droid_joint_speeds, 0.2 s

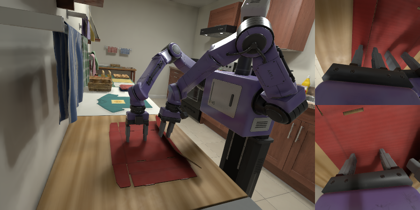R joints 124 3 36 84 -18 -56 -34, 532 -28 16, 0 13 -99, -100 -1 0, 69. L joints 139 1 47 113 -43 -50 5, 406 -6 42, 17 0 -99, 99 0 17, 29. Torso joints 647. Base. Camera 690 623 393, -33 -90 -30, -94 31 11

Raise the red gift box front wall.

[0.00, 0.00, 0.00, 0.00, 0.00, 0.00, 0.00, 0.26, 0.00, 0.00, 0.00, 0.00, 0.00, 0.00, 0.00, 0.70, 0.000, 0.000, 0.000, 0.00]
